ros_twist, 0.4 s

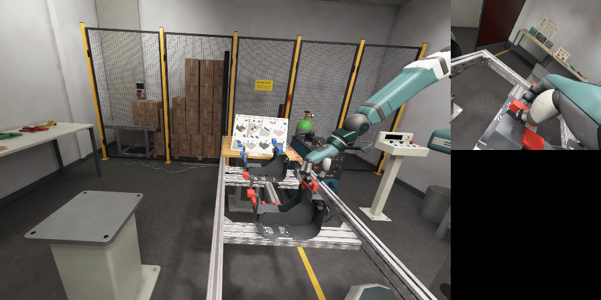R 84 713 205, -10 4 -99, 20 98 2, 8, tips 15 35 124, 22 58 125, 3 58 125. Base. Camera -436 1138 517, 92 -18 -34, -18 -98 5

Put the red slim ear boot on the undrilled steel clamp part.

twist: {linear: {x: 0.000, y: 0.002, z: -0.018}, angular: {x: 0.00, y: 0.00, z: 0.00}}
gripper: {position: 0.000}
thumb: {thumb_x: 0.000, thumb_y: 0.000, thumb_z: 0.000}
index: {index_x: 0.000, index_y: 0.000, index_z: 0.000}
middle: {middle_x: 0.000, middle_y: 0.000, middle_z: 0.000}
cmd_vel: {linear: {x: 0.000, y: 0.000}, angular: {z: 0.000}}
